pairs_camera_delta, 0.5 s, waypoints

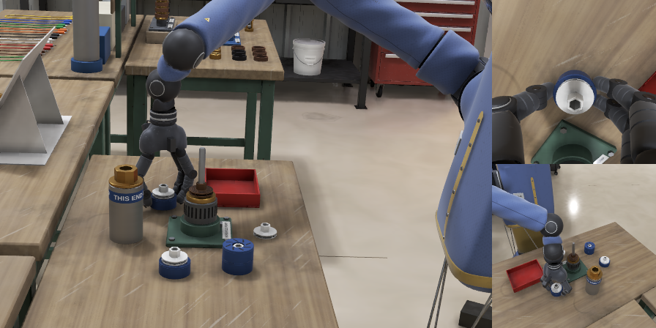R -193 73 1893, -4 94 34, 85 -15 51, 53, tips 0 -38 176, 15 37 178, -15 38 178. Camera 750, 5 -94 -34

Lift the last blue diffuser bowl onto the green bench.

position x=+0 y=+7 z=+3 rotation rx=+0.0 ry=+0.0 rz=+0.1 grip=+4 thumb thumb_x=+0 thumb_y=-2 thumb_z=+0 index index_x=+0 index_y=+3 index_z=+0 middle middle_x=+0 middle_y=+2 middle_z=+0
